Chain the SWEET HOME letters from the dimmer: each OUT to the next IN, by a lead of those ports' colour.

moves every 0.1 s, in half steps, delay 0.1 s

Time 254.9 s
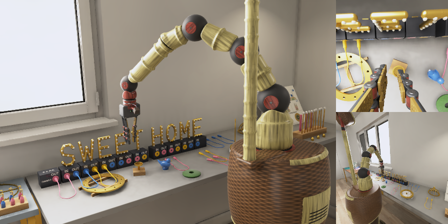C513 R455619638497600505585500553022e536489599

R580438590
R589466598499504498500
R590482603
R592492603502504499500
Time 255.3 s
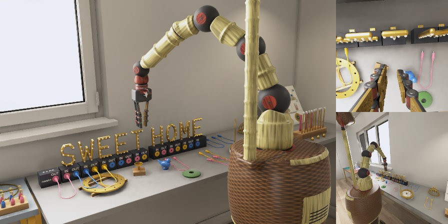C513 R470606655497600504586501551022e548482604

R594496602
R594498602502504499500
R594496605
R594496605502502499500
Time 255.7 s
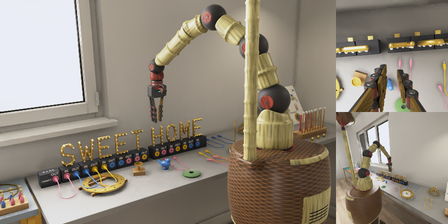C513 R488605676497600504587501549022e556481613

R594498602502504499500
R593498600
R594496602502504499500
R592496603
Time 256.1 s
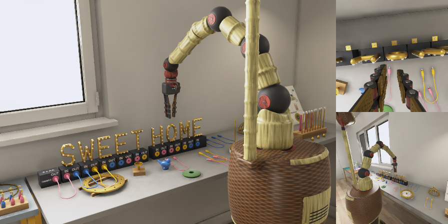C513 R507605697497600504588501548022e564483623

R594498602502504499500
R593500600
R593504600502504499500
R590514600
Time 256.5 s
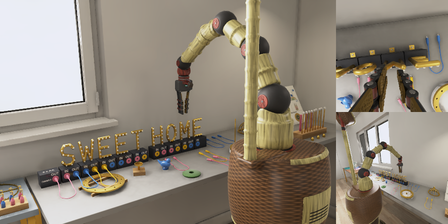C513 R525605719497600504589501546022e571487634

R588530597502502499500
R580552587502502499500
R572568576502504499500
R557586560
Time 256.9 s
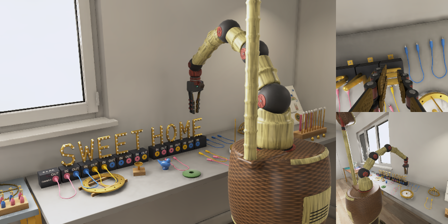C513 R542611739497600504590501544022e578497647

R543596545
R526606528502502499500
R518610517503504500500
R506610505
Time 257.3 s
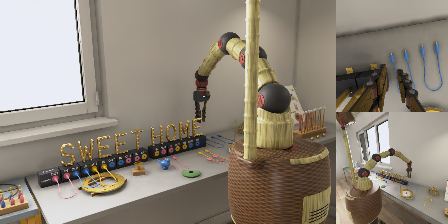C513 R552630750498600504591501542022e580512658

R502602499503502500500
R498580497
R496554495502502499500
R496524495
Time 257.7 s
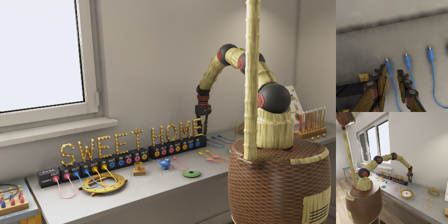C513 R554652751498600504591501541022e580525664

R498506494
hold
R500496497
hold
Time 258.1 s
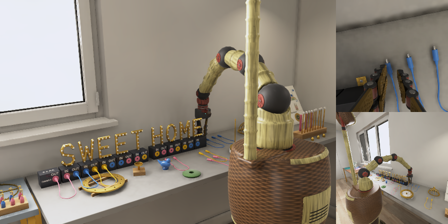C513 R553655751498600504592500540022e579527664

hold
R498496497
R496496495
hold
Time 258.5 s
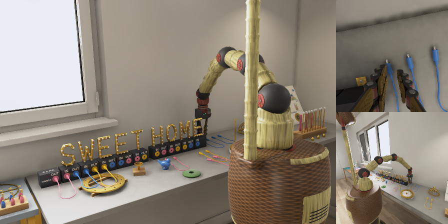C513 R553655751498600504592500540022e579527664

hold
hold
R496502498500484500500
R491508502501470502500
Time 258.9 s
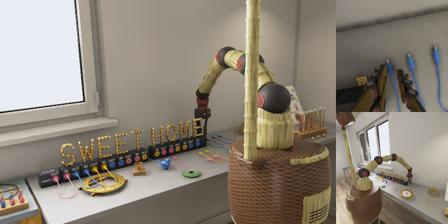C513 R553655751498600504592500540022e579527664

R490514503501468502500
R491516502502474499500
R496520498502484499500
R498522497
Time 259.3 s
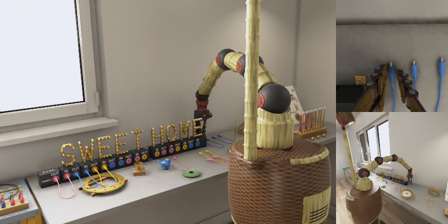C513 R551658752497600504582500557022e578530665

R500514497
hold
R500502497500500500479
hold
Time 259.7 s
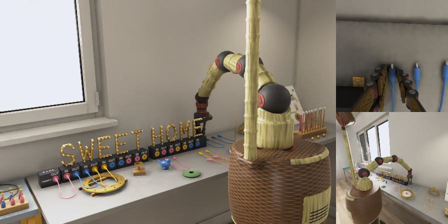C513 R551661752497600505580500560022e578532666

hold
hold
hold
hold
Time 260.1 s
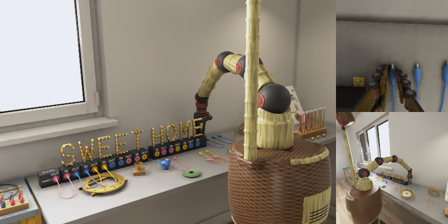C513 R551662752497600504580500560013e578533666

hold
hold
hold
hold
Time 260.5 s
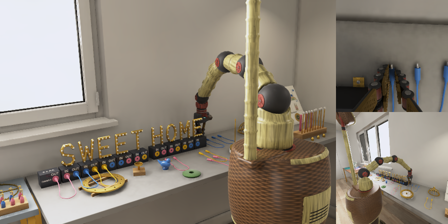C513 R551662752497600504580500560011e578533666

R498496507
R495494516
R492496522
R492500519500500500511
R495500509
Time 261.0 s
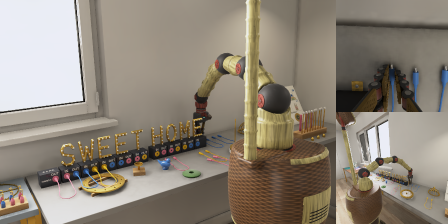C513 R550662755497600504580500560011e578535667

hold
hold
hold
hold
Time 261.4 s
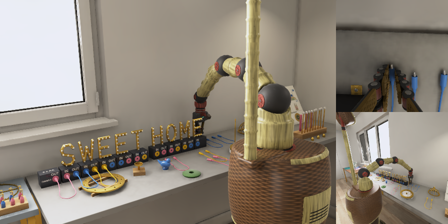C513 R549662756497600504580500560013e577537668

hold
hold
R499498496
R499484496
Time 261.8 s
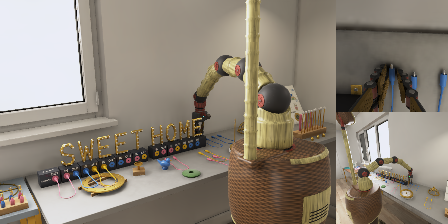C513 R549662756497600504580500560021e577538668

R502468493
R509458488
R512464480
R509478485
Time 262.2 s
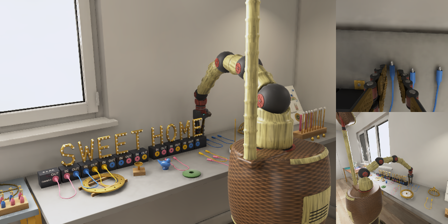C513 R550656755497600504580500560022e578533666

R502490493
R500498497500500500500
R499498498
hold
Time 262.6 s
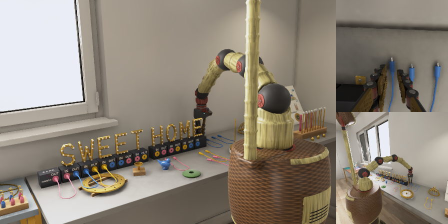C513 R551655754497600504580500560022e578530666

hold
hold
R500494497
R499494496
hold
